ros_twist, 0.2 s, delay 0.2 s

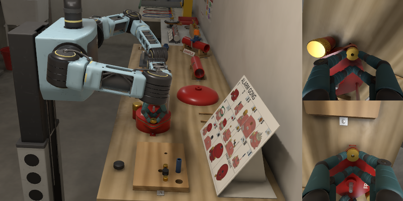R 347 65 77, -1 0 -100, -100 -6 1, 19, tips 19 -17 130, 19 18 131, -19 5 126, -19 -5 126. L 356 213 78, 0 0 -100, 90 43 0, 19, tips 19 17 130, 19 -18 131, -19 -5 126, -19 5 126. Base. Camera 341 -1209 733, 0 91 -41, 100 2 4

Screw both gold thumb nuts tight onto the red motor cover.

right_twist: {linear: {x: 0.030, y: -0.031, z: 0.000}, angular: {x: 0.01, y: 0.01, z: -2.24}}
right_gripper: {position: 0.004}
right_thumb: {thumb_x: 0.000, thumb_y: 0.000, thumb_z: 0.000}
right_index: {index_x: 0.000, index_y: 0.000, index_z: 0.000}
right_middle: {middle_x: 0.000, middle_y: 0.000, middle_z: 0.000}
right_ring: {ring_x: 0.000, ring_y: 0.000, ring_z: 0.000}
left_twist: {linear: {x: -0.036, y: 0.020, z: -0.002}, angular: {x: 0.00, y: 0.00, z: -2.24}}
left_gripper: {position: 0.004}
left_thumb: {thumb_x: 0.000, thumb_y: 0.000, thumb_z: 0.000}
left_index: {index_x: 0.000, index_y: 0.000, index_z: 0.000}
left_middle: {middle_x: 0.000, middle_y: 0.000, middle_z: 0.000}
left_ring: {ring_x: 0.000, ring_y: 0.000, ring_z: 0.000}
cmd_vel: {linear: {x: 0.000, y: 0.000}, angular: {z: 0.00}}
